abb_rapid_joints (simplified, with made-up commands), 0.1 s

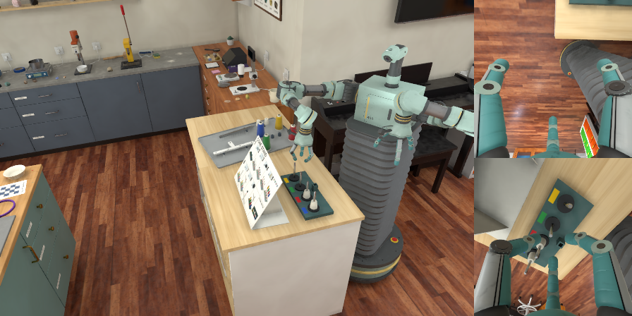R joints 101 40 -98 105 -120 107 61, 496 -202 213, 4 -6 -100, -87 49 -6, 45, tips 0 -30 146, 27 15 147, -26 15 146. L joints 117 45 -87 113 -109 128 -64, 404 206 377, 0 0 -100, 0 -100 0, 142, tips 0 82 147, 71 -41 147, -71 -41 147. Torso joints 440. Base. Camera 1721 605 1232, -57 -59 -57, -70 72 -5
T_ROB_R: MoveAbsJ [100.5,39.7,-98.5,105.4,-120.5,106.9,60.8], v10, fine, tool0;
T_ROB_R: g_MoveTo 44.7;
T_ROB_R: Set_thumb [0.0,-30.3,146.1];
T_ROB_R: Set_index [26.6,15.2,146.6];
T_ROB_R: Set_middle [-25.9,15.2,146.3];
T_ROB_L: MoveAbsJ [117.0,44.8,-86.7,113.3,-109.0,128.0,-63.8], v10, fine, tool0;
T_ROB_L: g_MoveTo 142.1;
T_ROB_L: Set_thumb [0.0,82.0,146.6];
T_ROB_L: Set_index [71.1,-41.0,146.5];
T_ROB_L: Set_middle [-71.1,-41.1,146.5];
Set_torso [439.6];
Set_base [0.0,0.0,0.0];

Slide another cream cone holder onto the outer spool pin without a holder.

T_ROB_R: MoveAbsJ [102.6,50.9,-99.9,113.8,-120.6,107.8,57.5], v500, fine, tool0;
T_ROB_R: g_MoveTo 44.9;
T_ROB_R: Set_thumb [0.0,-30.4,146.1];
T_ROB_R: Set_index [26.5,14.6,146.5];
T_ROB_R: Set_middle [-25.8,15.5,146.3];
Set_base [0.1,0.0,0.0];
